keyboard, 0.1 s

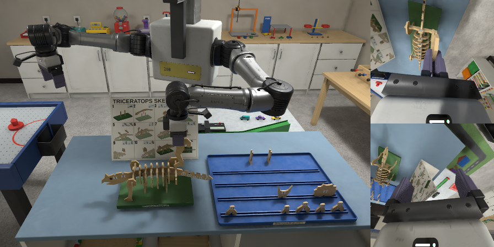R -514 393 935, 0 100 0, -73 0 69, 94. L -22 517 703, 1 100 1, 6 1 -100, 6. Base. Camera 813, 0 53 84, 100 0 0

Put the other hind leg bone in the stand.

L> a10 f16 s3 x6
